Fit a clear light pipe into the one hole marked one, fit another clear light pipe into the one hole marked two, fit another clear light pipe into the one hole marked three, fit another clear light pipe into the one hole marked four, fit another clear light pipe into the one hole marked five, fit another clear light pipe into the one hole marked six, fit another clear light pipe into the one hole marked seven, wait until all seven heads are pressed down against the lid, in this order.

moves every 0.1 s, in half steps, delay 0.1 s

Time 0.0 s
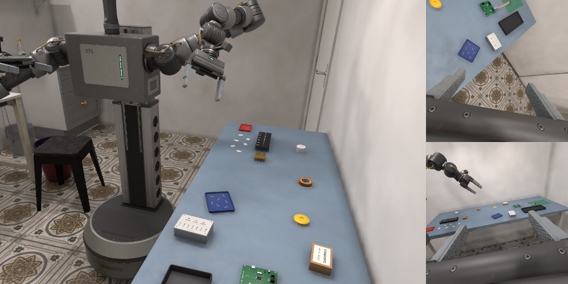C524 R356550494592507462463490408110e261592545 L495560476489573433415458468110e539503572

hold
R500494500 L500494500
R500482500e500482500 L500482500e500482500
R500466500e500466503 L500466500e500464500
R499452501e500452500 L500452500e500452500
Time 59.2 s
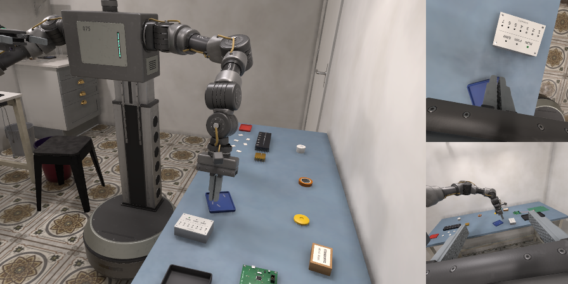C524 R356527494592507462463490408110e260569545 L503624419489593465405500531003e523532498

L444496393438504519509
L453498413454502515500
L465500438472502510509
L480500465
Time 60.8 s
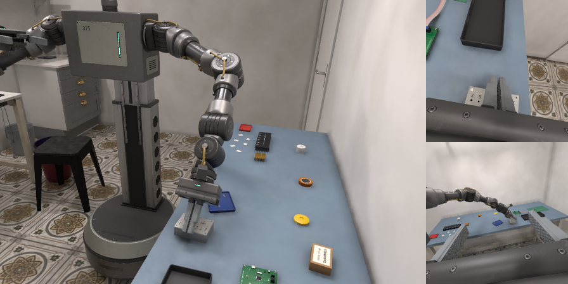C524 R356527494592507462463490408110e261569546 L490628394477571433405500533004e515546494

L502500507
L502498507
L503496506500500500509
L503496506500500500509
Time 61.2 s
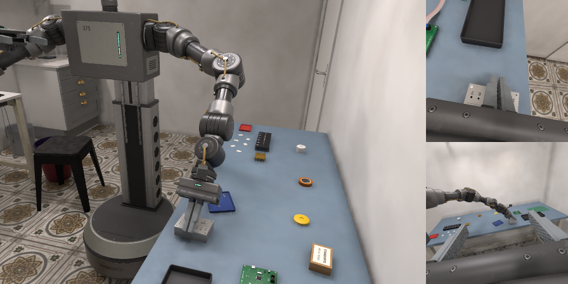C524 R356528494592507462463490408110e261569546 L490628395477571433405500533004e517545495

L502496504
L500496506
hold
hold
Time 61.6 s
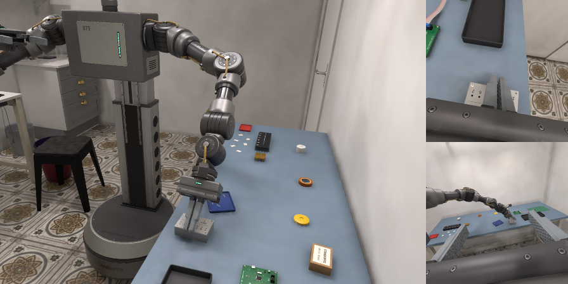C524 R356528494592507462463490408110e261569546 L491627396477571433405500533004e518545495

L501500501
hold
hold
hold
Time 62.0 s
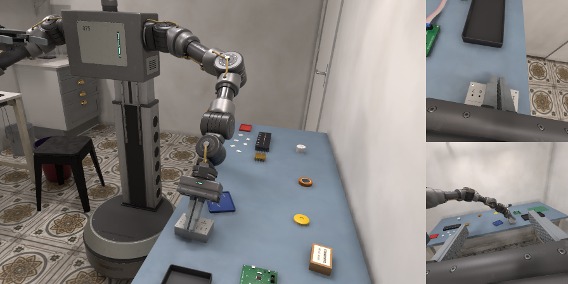C524 R356527494592507462463490408110e261569546 L491627396477571433405500533004e518545496

L499490499500500500490
L498484496
L498482496
L499488501
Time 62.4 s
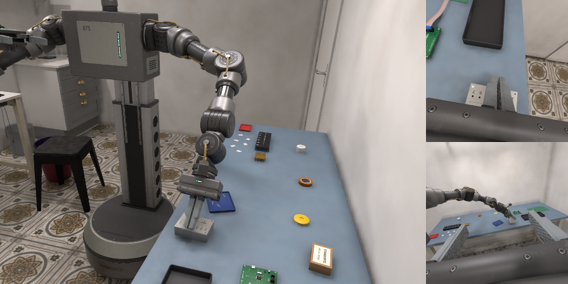C524 R356527494592507462463490408110e261569546 L491625396477571433405500533003e518544496

L505494515493500502500
L510498528487500505500
L513504533485500505500
L511506529486500506500
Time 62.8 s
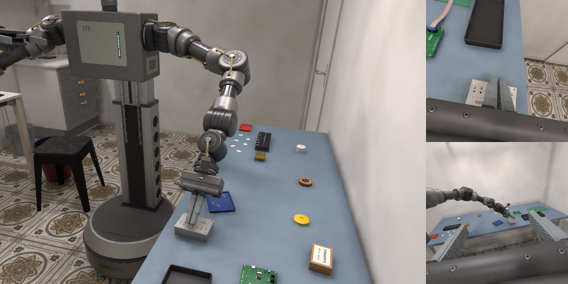C524 R356527494592507462463490408110e261569546 L492625400476566429405500532002e523544501

L506504517
L500502506
hold
hold
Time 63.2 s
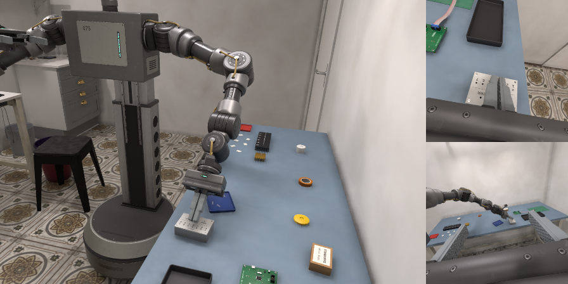C524 R356528494592507462463490408110e261569546 L493625402475563426405500532002e525545503

hold
L501500501494500500500
L500500503486500503500
L500502503485500505500
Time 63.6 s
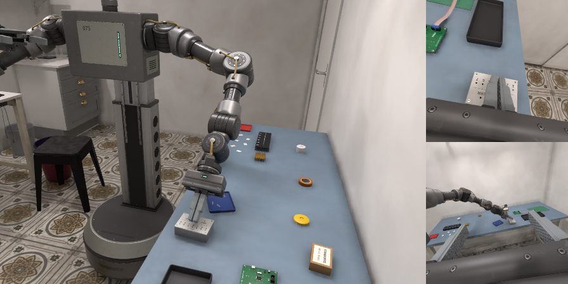C524 R356528494592507462463490408110e261569546 L493625402474560424405500532002e526546504

hold
L500502500496500502500
hold
L499502499
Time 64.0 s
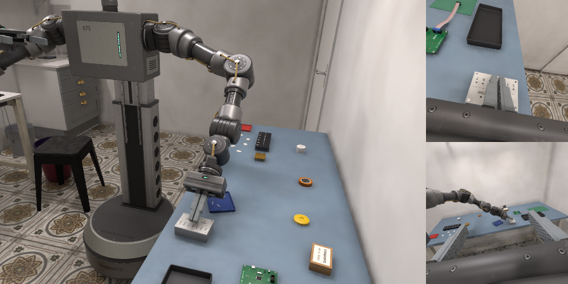C524 R356527494592507462463490408110e261569546 L493626402473556422405500532002e526548505

L500502500
L500504500
hold
L500506500
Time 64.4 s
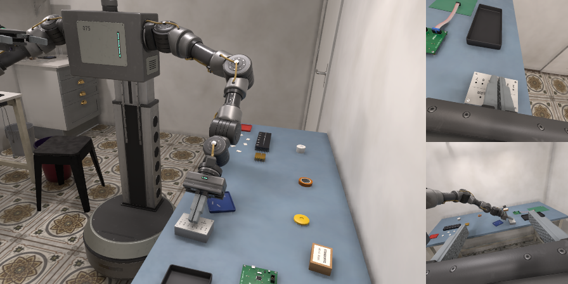C524 R356527494592507462463489408110e261569546 L493626402473555421405500532002e526548505

L500508500
hold
hold
L500502500
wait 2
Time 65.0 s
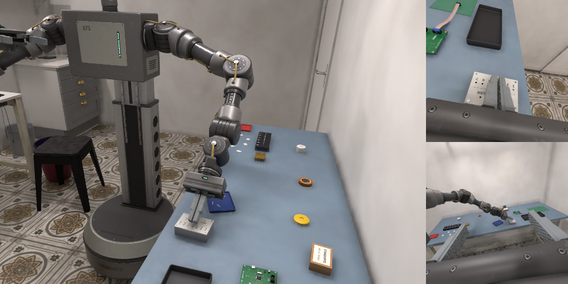C524 R356528494592507462463490408110e261569546 L493626402473556421405500532002e526548505

L500502500500500500500
hold
hold
L501500501
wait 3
L500500500
L500502500
L500504500
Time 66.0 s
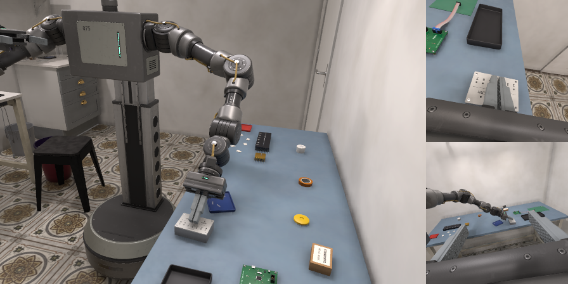C524 R356527494592507462463490408110e261569546 L493626402473556421405500532002e526548505

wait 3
L500502500
hold
L500504500503502500500
hold
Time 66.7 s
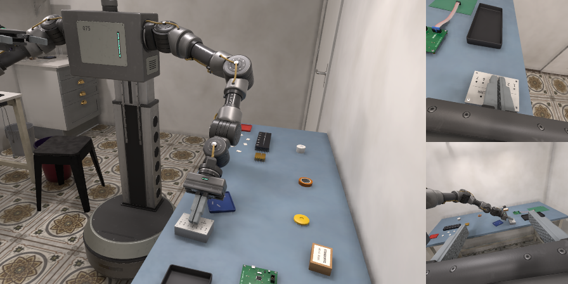C524 R356527494592507462463489408110e261569546 L493627402473556421405500532002e525549505

L501504501
hold
L501504501
hold
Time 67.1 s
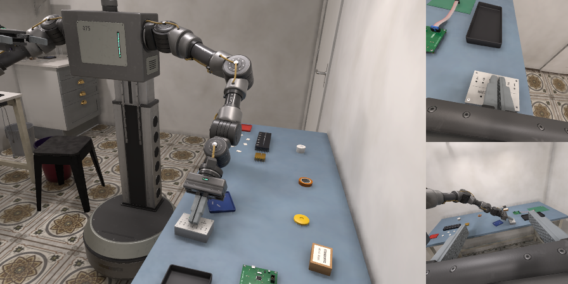C524 R356527494592507462463490408110e261569546 L493627402472556422406500533002e525549505

hold
hold
L500502500500500500515
L500502500500500500511
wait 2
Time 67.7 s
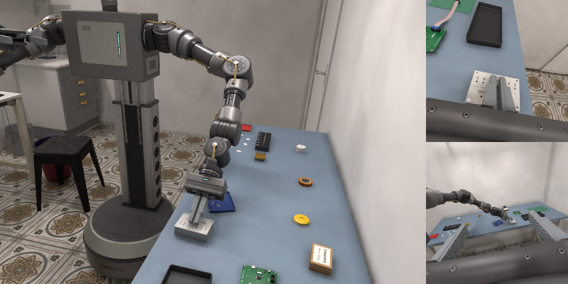C524 R356527494592507462463489408110e261569545 L493627402472556422406500533013e525549505

L499496499508500497500
L498486496522500491500
L504482493533500487500
L510488493538500486500
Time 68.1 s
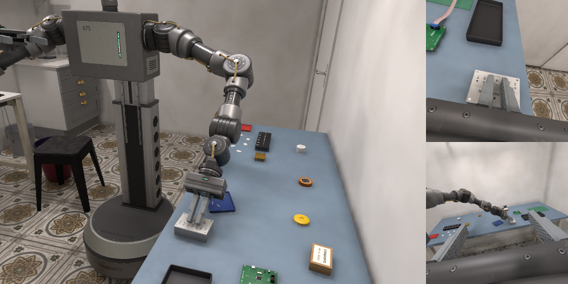C524 R357527494592507462463490408110e261569546 L493626402475564427406500533013e524544502

L513500495539498487500
L506508497539500487500
L503512497532500489500
L500512500
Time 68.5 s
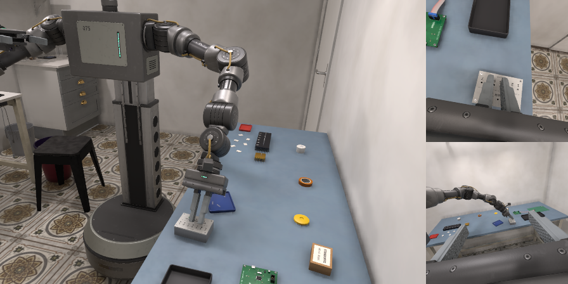C524 R356527494592507462463489408110e261569546 L495626401481582446406500533014e516540493

L500514500
L501518499
L501516499
hold
